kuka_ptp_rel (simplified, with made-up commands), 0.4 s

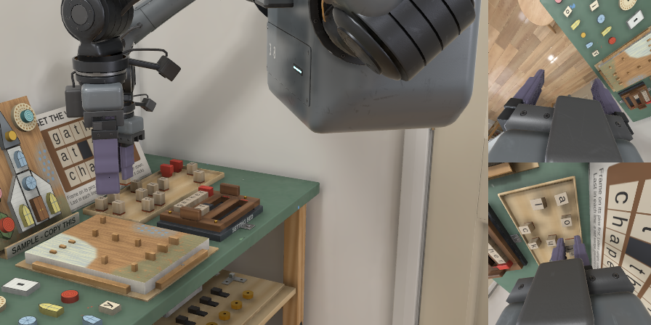R joints 16 95 -52 89 -54 6 36, 286 -651 67, 0 0 -100, 78 -62 0, 19. L joints 138 -7 -122 119 -35 26 -146, 317 -46 268, 0 0 -100, 0 -100 0, 94. Torso joints 592. Base. Camera 319 927 587, -18 -94 -31, -98 19 0

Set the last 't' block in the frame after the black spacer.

R: PTP_REL {A1 -0.69, A2 6.67, A3 -2.50, A4 8.44, A5 3.55, A6 1.06, A7 -14.48}
R: GRIP(0.4)
